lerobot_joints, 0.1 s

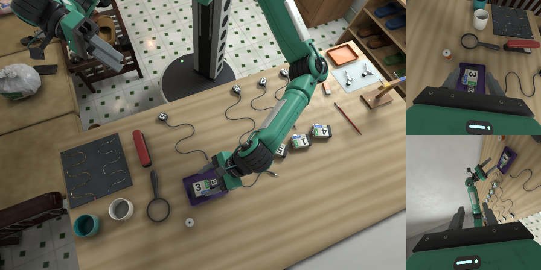R joints 66 1 -37 81 -92 76 -121, 624 163 421, -8 91 -40, 1 -40 -92, 44. L joints 38 57 -30 77 -91 62 -42, 702 477 122, 51 -44 -74, -66 -75 0, 64. Torso joints 642. Camera 835 539 869, -33 -20 -92, -54 84 1
{"right_j1.pos": 66.0, "right_j2.pos": 1.0, "right_j3.pos": -36.7, "right_j4.pos": 81.0, "right_j5.pos": -92.3, "right_j6.pos": 76.0, "right_j7.pos": -121.4, "right_grip.pos": 40, "left_j1.pos": 37.7, "left_j2.pos": 56.8, "left_j3.pos": -29.9, "left_j4.pos": 77.2, "left_j5.pos": -91.2, "left_j6.pos": 61.9, "left_j7.pos": -42.2, "left_grip.pos": 58, "t1.pos": 641.8}

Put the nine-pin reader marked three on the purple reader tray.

{"right_j1.pos": 66.0, "right_j2.pos": 1.0, "right_j3.pos": -36.7, "right_j4.pos": 81.0, "right_j5.pos": -92.3, "right_j6.pos": 76.0, "right_j7.pos": -121.5, "right_grip.pos": 40, "left_j1.pos": 38.5, "left_j2.pos": 58.9, "left_j3.pos": -29.1, "left_j4.pos": 79.1, "left_j5.pos": -89.9, "left_j6.pos": 63.9, "left_j7.pos": -40.9, "left_grip.pos": 58, "t1.pos": 641.8}
